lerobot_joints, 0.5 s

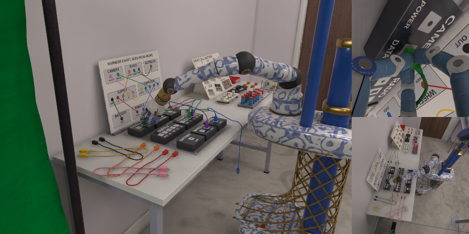R joints -69 68 -49 67 26 33 32, 632 408 862, 61 -3 -79, 79 8 60, 5, tips 0 -5 142, 11 6 145, -13 3 145. Torso joints 509. Base. Camera -192 1474 1375, 49 -80 -34, -85 -52 0
{"j1.pos": -68.9, "j2.pos": 68.3, "j3.pos": -49.5, "j4.pos": 66.6, "j5.pos": 25.7, "j6.pos": 33.2, "j7.pos": 32.0, "grip.pos": 3, "thumb_x.pos": 0.0, "thumb_y.pos": -4.7, "thumb_z.pos": 142.2, "index_x.pos": 11.1, "index_y.pos": 6.2, "index_z.pos": 145.1, "middle_x.pos": -13.3, "middle_y.pos": 3.2, "middle_z.pos": 145.4, "t1.pos": 508.6, "forward.pos": 0.0, "left.pos": 0.0, "turn_left.pos": 0.0}

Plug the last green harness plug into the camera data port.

{"j1.pos": -68.9, "j2.pos": 68.5, "j3.pos": -49.7, "j4.pos": 65.8, "j5.pos": 25.5, "j6.pos": 34.4, "j7.pos": 32.6, "grip.pos": 21, "thumb_x.pos": 0.0, "thumb_y.pos": -24.7, "thumb_z.pos": 146.5, "index_x.pos": 21.4, "index_y.pos": 12.6, "index_z.pos": 146.1, "middle_x.pos": -21.3, "middle_y.pos": 11.9, "middle_z.pos": 146.3, "t1.pos": 508.3, "forward.pos": 0.1, "left.pos": -0.1, "turn_left.pos": 0.0}
